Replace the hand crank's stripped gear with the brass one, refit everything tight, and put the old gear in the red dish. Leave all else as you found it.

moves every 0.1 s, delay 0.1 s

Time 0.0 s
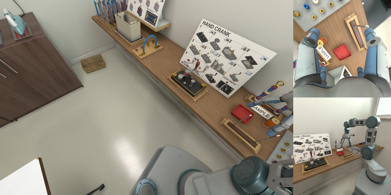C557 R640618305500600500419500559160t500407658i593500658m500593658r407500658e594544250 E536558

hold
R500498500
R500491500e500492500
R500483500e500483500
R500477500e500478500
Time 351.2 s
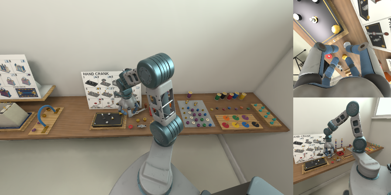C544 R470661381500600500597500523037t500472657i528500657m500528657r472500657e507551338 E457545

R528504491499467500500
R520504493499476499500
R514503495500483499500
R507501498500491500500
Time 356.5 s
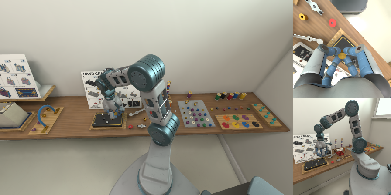C544 R450653371502600501400502503017t500482656i518500657m500518656r482500656e500551335 E457545

R474498496500450499500
R474499496500450499500
R473499496499450499500
R474499497499450499500
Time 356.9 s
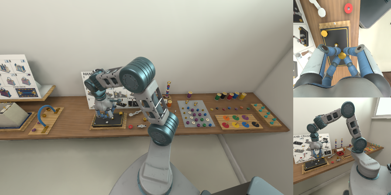C544 R437652369503600502431503427017t500482656i518500657m500518656r482500656e493554337 E457545

R474500496499450499500
R473501495499450499500
R473502496499449499500
R474504497499449499500
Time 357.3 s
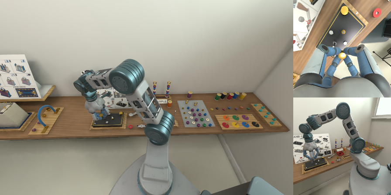C544 R425652368503600501499502400017t500482656i518500657m500518656r482500656e483557338 E457545

R474505496499450499500
R475507496499452499500
R477509497499456500500
R484510498500469500500e488511501
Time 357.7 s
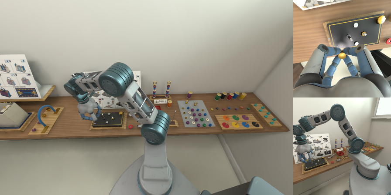C544 R414655366504600502566499425017t500482656i518500657m500518656r482500656e474560339 E457545

R492509499500483500500
R498505499500493500500
hold
hold
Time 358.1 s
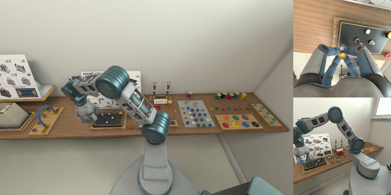C544 R411658366504600503582498442017t500482656i518500657m500518656r482500656e470564339 E457545

hold
hold
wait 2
R499510501
R498520501
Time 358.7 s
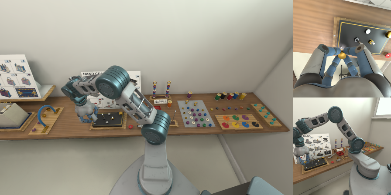C544 R411658366504600503581498442017t500482656i518500657m500518656r482500656e470564339 E457545

R498522501
R499517501
R501513500
R500511500
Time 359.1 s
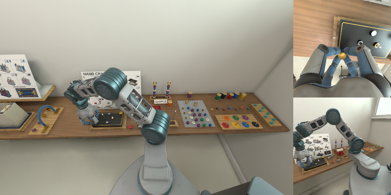C544 R410666366504600503582498442017t500482656i518500657m500518656r482500656e467567341 E457545

R500507500
hold
hold
R500500501501523501500
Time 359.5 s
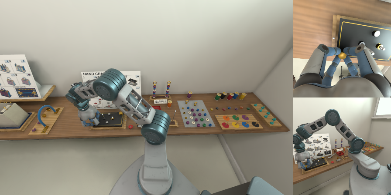C544 R410669366504600502582498442017t500482656i518500657m500518656r482500656e466568341 E457545

R500500501502546502500
R500500501502555501500
R500500501502556501500
R500500501502556501500
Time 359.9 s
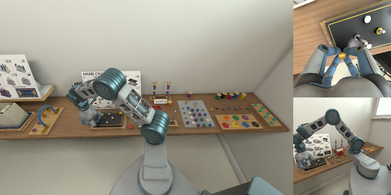C544 R410669366503600502550501414017t500482656i518500657m500518656r482500656e466567341 E457545

R500500501502556501500e500501500
R500500501502556501500
R500500501503555501500
R500500501503555501500
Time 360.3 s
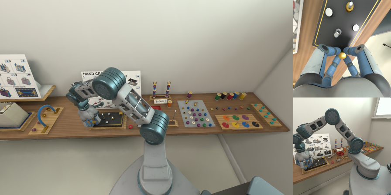C544 R411669366503600502470503405017t500482656i518500657m500518656r482500656e465566341 E457545

R500500500502556501500
R501500500502556501500
R501500500502556501500e501500500
R501500500502556501500
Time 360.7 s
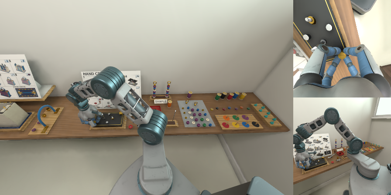C544 R411669366503600502410504457017t500481656i518500657m500518656r482500656e465565341 E457545

R500500500502556501500
R500500500502556501500
R500500500502555501500
R500500500502555501500
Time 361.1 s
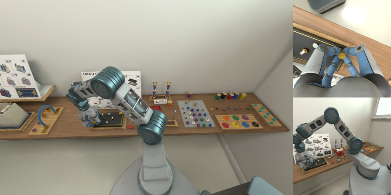C544 R411669366503600502412502547017t500482656i518500657m500518656r482500656e464565341 E457545

R500500500503555501500e501500498
R500500500503556501500
R500500500502556502500
R500500500502556502500t500520489i466499477r534499477
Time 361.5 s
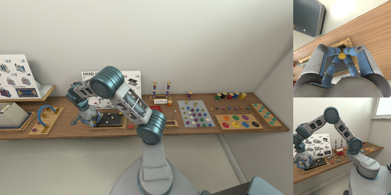C544 R411669366504600503464499593017t500482656i518500656m500518656r482500657e464565341 E457545

R499500500502555501500
R499500500502555501500
R499500500502555501500
R499500500503556501500
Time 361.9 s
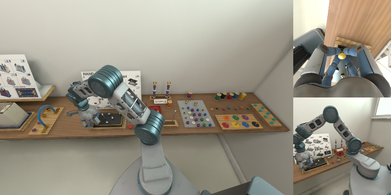C544 R411669366503600502554496584017t500482656i518500656m500518656r482500657e463564341 E457545

R499500500503552501500e500499498
R499500500502533501500
hold
hold
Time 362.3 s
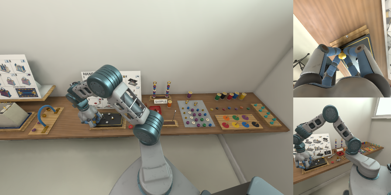C544 R410669366504600503595496531017t500482656i518500657m500518656r482500656e462563340 E457545

hold
R499500500500500500500t500510495i482500490m500482490r518500490
Rt500501500i501500500m500501500r501500500
Rt500498500i502500500m500502500r498500500
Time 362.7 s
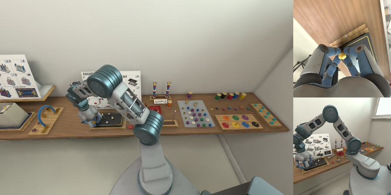C544 R410669366504600502596496528018t500482656i519500657m500519657r481500657e462563340 E457545

Rt500496500i504500500m500503500r496500500
Rt500493500i506500500m500505500r493500500
Rt500493501i507500500m500506500r493500500
hold
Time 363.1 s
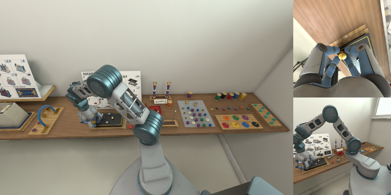C544 R410669366504600503596496529029t500476656i524500657m500524657r476500657e462563340 E457545

hold
R501495501
R501487501
R500485500499488500500
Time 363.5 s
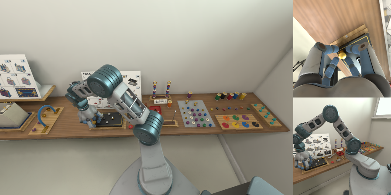C544 R410668366504600503596496529036t500473657i528500657m500528657r472500657e463563340 E457545

R499492500499467499500
R500498500499452498500
R501500500498447498500
R501500500498446499500
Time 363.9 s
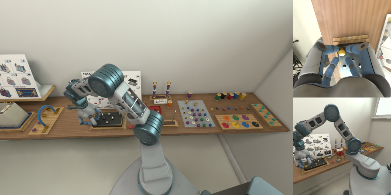C544 R410665366504600503576495565036t500473657i528500657m500528657r472500657e464562339 E457545

R500501500498446499500
R500500499498446498500e502505501
R500500500498446498500
R500500501498447499500
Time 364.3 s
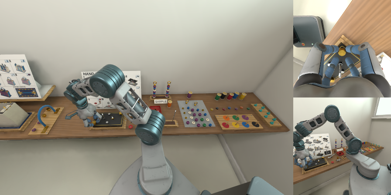C544 R410665366504600503496497600036t500473657i528500657m500528657r472500657e465563340 E457545

R500500500498447499500
R500500499498446498500
R500500500498446498500
R500500500498446499500
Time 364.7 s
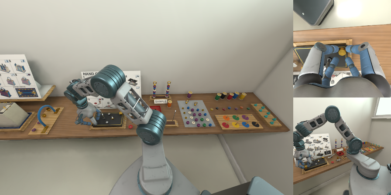C544 R410665366504600502425501567036t500473657i528500657m500528657r472500657e466563340 E457545

R500500500498447499500
R500500500499447498500
R500500500499446498500e502504500
R500500500498446499500
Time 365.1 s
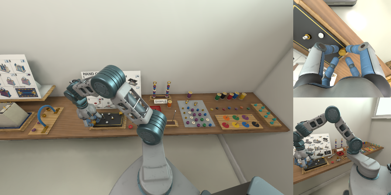C544 R410665366504600503400503503036t500473657i528500657m500528657r472500657e466564340 E457545

R501499500498447499500
R500500500498447499500
R499500500498446498500
R500500501499446498500
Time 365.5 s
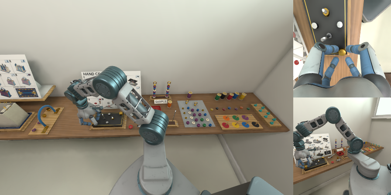C544 R411665366503600502428504431036t500473657i528500657m500528657r472500657e467565340 E457545

R500500500499446499500
R500504499499458499500
R501512500499480499500
R500514500500495500500
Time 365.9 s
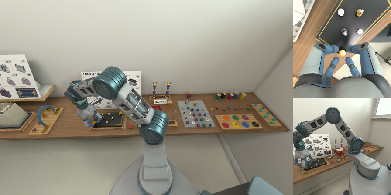C544 R410666366504600503494503400036t500473657i528500657m500528657r472500657e466565341 E457545

hold
hold
R500500500
hold
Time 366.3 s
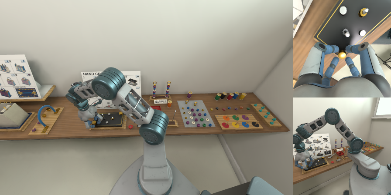C544 R410669366503600503498503400036t500473657i528500657m500528657r472500657e465566341 E457545

hold
Rt500504500i496500500m500496500r504500500
hold
Rt500504500m500496500r504500500
Rt500504500i496500500m500496500r504500500
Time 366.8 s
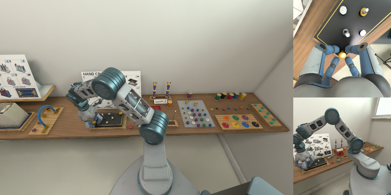C544 R411669366503600503498503400030t500476657i526500657m500525657r475500657e465566341 E457545

Rt500504500i496500500m500496500r504500500
Rt500504500i496500500m500496500r504500500
Rt500502500i496500500m500496500r504500500
Rt500499500i501500500m500501500r504500500
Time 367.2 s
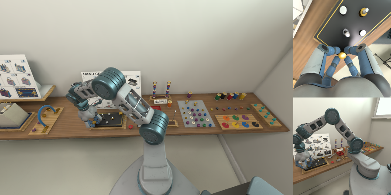C544 R411669366503600503498503400022t500480658i521500657m500522658r479500657e465566341 E457545

Rt500508496i488500494m500487494r512500494
Rt500518490i475500485m500474485r524500485
R500500500500504500500t500519490i473500484m500472484r526500484e503503500
R500499500500522501500t500516492i476500487m500476486r523500487
R500499500501542501500t500516492i476500487m500475486r523500487
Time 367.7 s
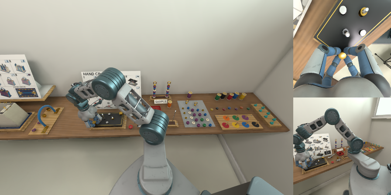C544 R411669366504600503497503400018t500482656i520500656m500519657r482500656e466567341 E457545

R500499500502552501500t500517491i474500485m500473484r525500485
R500499500502554501500t500519489i471500482m500470481r528500482
R500499500502554501500t500522487i468500479m500467478r531500479
R500499500502554501500r532500478
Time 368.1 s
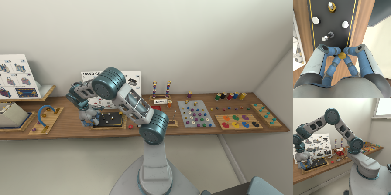C544 R411669366503600502433504426018t500482656i519500656m500519657r482500656e465566341 E457545

R500499500502554501500e501501500
R500499500502554502500
R500499500502554502500
R499499500502554501500
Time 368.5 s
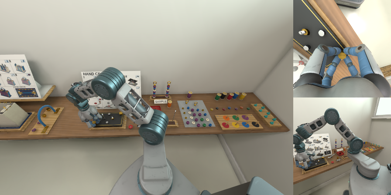C544 R410669366504600502400504497018t500482656i519500656m500519656r482500656e465566341 E457545

R499499500502553501500
R499499500502553501500
R499499500502554502500
R499499500502554502500
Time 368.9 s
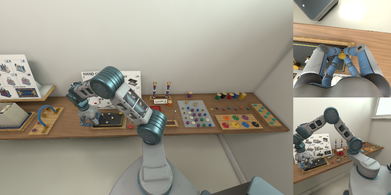C544 R411670366504600502428501569017t500482656i519500656m500519656r482500656e464565341 E457545

R500499500503554501500e499501499
R499499501502554501500
R500499501502554502500
R500499501502554502500
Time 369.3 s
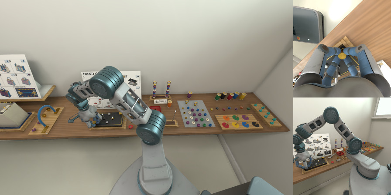C544 R411669366504600502499498600017t500482656i518500656m500519656r482500657e464565341 E457545

R500499501502554501500
R499499501502554501500
R500499501503554501500
R500499501503550501500
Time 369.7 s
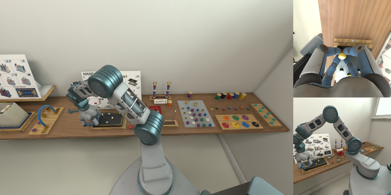C544 R411670366503600502571496570017t500482656i518500656m500519657r482500657e463564341 E457545

R500499501502532501500e501501500
hold
hold
hold
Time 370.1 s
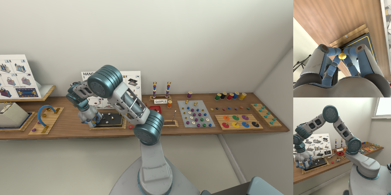C544 R410670366503600503596496529017t500482656i519500656m500519657r482500656e463564340 E457545

Rt500511495i483500491m500482490r518500490
Rt500499500i501500500m500499500r500500501
Rt500498500i502500500m500502500r498500500
Rt500496500i504500500m500504500r496500500
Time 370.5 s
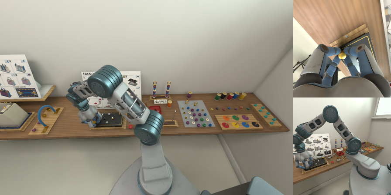C544 R411670366503600503596496529019t500481656i520500656m500520657r481500657e463563340 E457545

Rt500494500i506500500m500506499r494500499
Rt500493501m500506500r493500500
Ri504500501r495500500
hold
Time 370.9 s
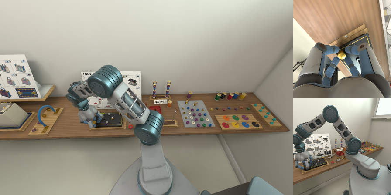C544 R411669366503600503596496529034t500474657i526500657m500526657r473500657e463563340 E457545

R500495499
R500487499i501500500
R500486500499488499500i501500500
R500493500498467499500
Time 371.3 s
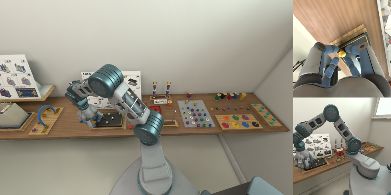C544 R411667366503600503596496529036t500472657i527500657m500528657r472500657e464562340 E457545

R500499500498452499500
R500500500498447499500
R500500500498446498500
R500500500498446498500
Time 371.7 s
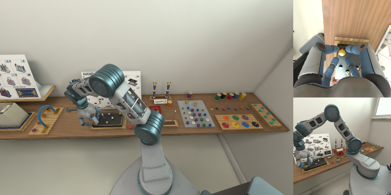C544 R410665366503600502561496579036t500472657i528500657m500528657r472500657e465562340 E457545

R500500501498447499500
R501500501498447499500e504503501
R500500500498446499500
R500500499498446499500
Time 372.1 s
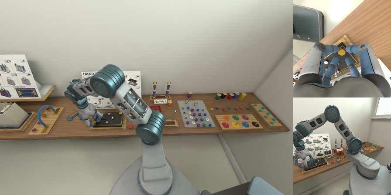C544 R411665366503600502476499597036t500472657i528500657m500528657r472500657e465563340 E457545

R500500499499446498500
R500500500499446498500
R500500500498447498500
R500500500498447499500
